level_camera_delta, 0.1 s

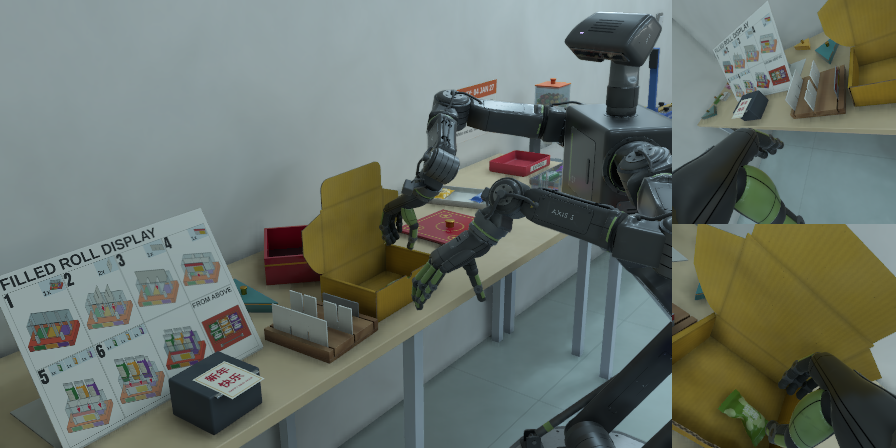R 121 618 1579, 0 100 -1, -76 0 65, 42, tips 15 19 124, 21 75 125, 4 75 125, -13 76 121, -28 78 109. L 185 593 1218, 0 100 1, 100 0 0, 96, tips 15 12 123, 21 -106 124, 4 -106 125, -13 -107 122, -28 -104 102. Base. Camera 740, -2 34 94, 100 5 0

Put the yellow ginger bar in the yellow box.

R523495528500499501506t500497500i500503500m500503500r500503500l500502500 L500500500500500500500
